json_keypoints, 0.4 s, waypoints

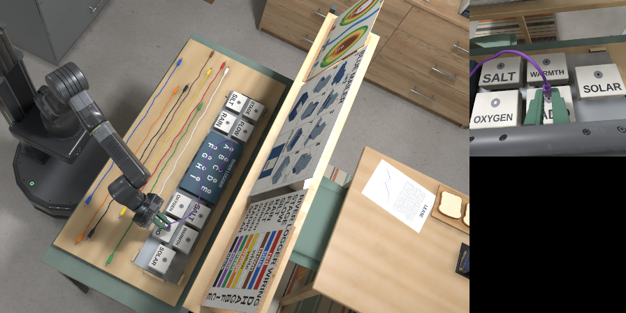R 686 -259 98, 71 -1 -71, -1 -100 0, 11. Base. Camera 859 -644 1667, -4 43 -90, 90 41 16
{"arm": {"points": [601.7, -258.2, 182.6, 686.7, -243.8, 97.7, 686.3, -274.5, 97.7]}, "base": [0.0, 0.0, 0.000]}

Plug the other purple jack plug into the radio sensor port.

{"arm": {"points": [599.5, -258.1, 176.6, 684.5, -249.1, 91.7, 684.2, -269.1, 91.7]}, "base": [-0.1, 0.0, 0.000]}
